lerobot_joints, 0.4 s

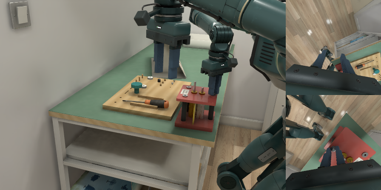R joints 99 13 -95 123 -85 83 -25, 278 7 932, 0 0 -100, 72 70 0, 15. L joints 130 63 -109 98 -69 105 78, 423 345 1105, 0 -1 -100, 69 -73 0, 46. Torso joints 356. Base. Camera 351 989 1310, 18 -90 -39, -98 -20 1
{"right_j1.pos": 98.6, "right_j2.pos": 13.5, "right_j3.pos": -95.0, "right_j4.pos": 122.8, "right_j5.pos": -84.8, "right_j6.pos": 83.1, "right_j7.pos": -25.4, "right_grip.pos": 14, "left_j1.pos": 130.3, "left_j2.pos": 62.6, "left_j3.pos": -108.5, "left_j4.pos": 97.8, "left_j5.pos": -69.5, "left_j6.pos": 104.7, "left_j7.pos": 78.4, "left_grip.pos": 42, "t1.pos": 355.7, "forward.pos": 0.0, "left.pos": 0.0, "turn_left.pos": 0.0}

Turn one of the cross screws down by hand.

{"right_j1.pos": 96.6, "right_j2.pos": 13.7, "right_j3.pos": -93.4, "right_j4.pos": 122.8, "right_j5.pos": -85.8, "right_j6.pos": 84.9, "right_j7.pos": -77.1, "right_grip.pos": 14, "left_j1.pos": 130.2, "left_j2.pos": 62.6, "left_j3.pos": -108.5, "left_j4.pos": 97.8, "left_j5.pos": -69.5, "left_j6.pos": 104.7, "left_j7.pos": 78.4, "left_grip.pos": 42, "t1.pos": 355.8, "forward.pos": 0.0, "left.pos": 0.1, "turn_left.pos": 0.0}
